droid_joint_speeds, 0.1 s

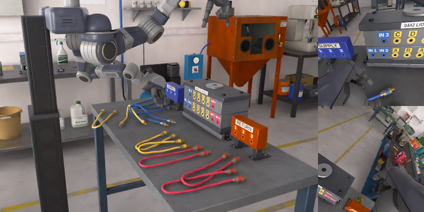R joints -28 103 41 68 -58 -109 -28, 578 -191 1372, 0 0 -100, 100 0 0, 72, tips 15 -12 123, 15 106 124, 6 43 74, -10 40 66, -21 39 60. L joints 67 45 -108 113 9 -63 93, 476 125 953, 20 -44 -88, -90 -43 0, 19, tips 15 -23 124, 15 -71 125, 6 -43 74, -10 -41 66, -21 -39 60. Torso joints 678. Base. Camera -166 -1304 1445, 38 87 -31, 92 -40 0

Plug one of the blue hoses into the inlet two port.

[0.00, 0.00, 0.00, 0.00, 0.00, 0.00, 0.00, 0.25, 0.000, 0.000, 0.000, 0.000, 0.000, 0.000, 0.000, 0.000, 0.000, 0.000, 0.000, 0.000, 0.000, 0.000, 0.000, 0.02, -0.25, -0.13, -0.30, -0.30, 0.29, 0.15, 0.80, 0.000, 0.000, 0.000, 0.000, 0.000, 0.000, 0.000, 0.000, 0.000, 0.000, 0.000, 0.000, 0.000, 0.000, 0.000, -0.001, 0.000, 0.000, 0.00]
